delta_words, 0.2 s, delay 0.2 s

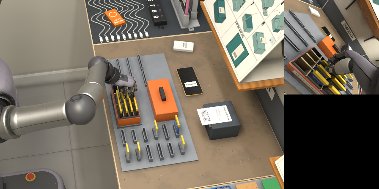R -19 1346 1169, 5 100 -3, 98 -4 20, 2, tips 13 33 105, 21 48 105, 6 47 106, -9 34 47. Base. Camera 1433, 2 76 65, 100 -3 0

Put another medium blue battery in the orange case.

R down 1 away 1 tipaway 0 close 2t501505498i499498499m500498499r500499500 B500500500
